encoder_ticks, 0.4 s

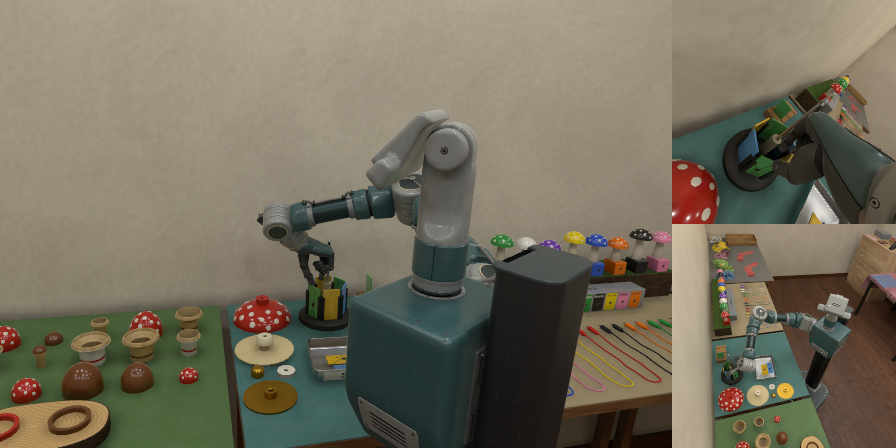R joints 111 33 -120 83 79 -109 138, 588 -275 132, 0 -15 -99, -11 -98 15, 6, tips 15 32 125, 16 62 126, 7 44 74, -10 40 66, -21 39 60. Torso joints 593. Base. Camera -314 581 653, 67 -68 -29, -70 -71 5
3307,2422,683,2988,2951,806,3616,6,15,32,125,16,62,126,7,44,74,-10,40,66,-21,39,60,593,0,0,2048

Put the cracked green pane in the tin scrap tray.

3280,2422,682,2991,2939,822,3633,0,15,39,125,16,55,126,7,43,73,-10,40,66,-22,40,59,593,0,0,2048
